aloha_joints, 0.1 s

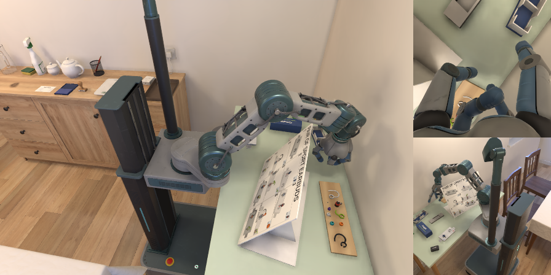R joints 37 -49 34 85 -21 55 40, 623 79 89, 3 22 -98, 99 -17 -1, 33, tips 0 -26 158, 93 0 158, 0 26 157, 24 0 99. Torso joints 577. Base. Camera 319 -704 864, -18 73 -66, 98 20 -5
[0.643, -0.862, 0.588, 1.481, -0.372, 0.964, 0.706, 0.21, 0.000, -0.026, 0.158, 0.093, 0.000, 0.158, 0.000, 0.026, 0.157, 0.024, 0.000, 0.099, 0.577, 0.000, 0.000, 0.000]

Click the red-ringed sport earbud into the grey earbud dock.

[0.707, -0.825, 0.564, 1.522, -0.347, 0.932, 0.746, 0.20, 0.000, -0.026, 0.158, 0.093, 0.000, 0.158, 0.000, 0.026, 0.158, 0.023, 0.000, 0.099, 0.577, 0.000, 0.000, 0.000]
